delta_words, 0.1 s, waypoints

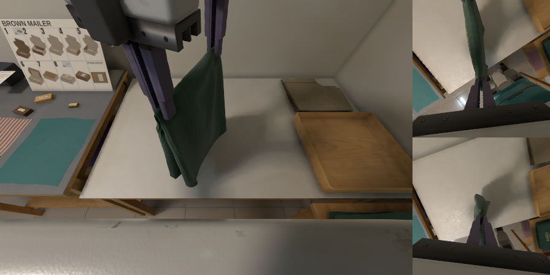R 20 188 384, 0 100 0, 90 1 -43, 8. L -73 188 186, 0 100 -1, 90 -1 -43, 8. Base. Head 0 56. Camera 1360, 0 83 56, 100 0 0

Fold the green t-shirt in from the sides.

R right 6 up 5 near 6 cw 7 L left 15 up 5 away 5 cw 7 close 1 B500500500 E500500
